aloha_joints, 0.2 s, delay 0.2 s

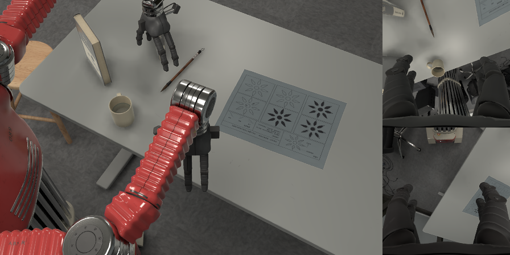R joints 107 9 -88 72 102 -98 -26, 544 12 353, 0 0 -100, 0 100 0, 126, tips 18 -74 147, 18 74 147, -18 74 147, -18 -74 147. L joints 74 79 -60 107 -83 99 -25, 423 435 263, -1 -13 -99, 60 -80 10, 126, tips 18 74 147, 18 -74 147, -18 -74 147, -18 74 147. Torso joints 462. Camera 564 -512 1319, -3 54 -84, 100 0 -3
[1.283, 1.374, -1.054, 1.862, -1.452, 1.722, -0.440, 1.00, 0.018, 0.074, 0.147, 0.018, -0.074, 0.147, -0.018, -0.074, 0.147, -0.018, 0.074, 0.147, 1.863, 0.151, -1.538, 1.250, 1.783, -1.712, -0.453, 1.00, 0.018, -0.074, 0.147, 0.018, 0.074, 0.147, -0.018, 0.074, 0.147, -0.018, -0.074, 0.147, 0.462]

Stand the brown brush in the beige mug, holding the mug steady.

[1.495, 1.365, -1.301, 1.822, -1.475, 1.692, -0.386, 1.00, 0.018, 0.074, 0.147, 0.018, -0.074, 0.147, -0.018, -0.074, 0.147, -0.018, 0.074, 0.147, 1.863, 0.152, -1.538, 1.251, 1.783, -1.713, -0.453, 1.00, 0.018, -0.074, 0.147, 0.018, 0.074, 0.147, -0.018, 0.074, 0.147, -0.018, -0.074, 0.147, 0.461]
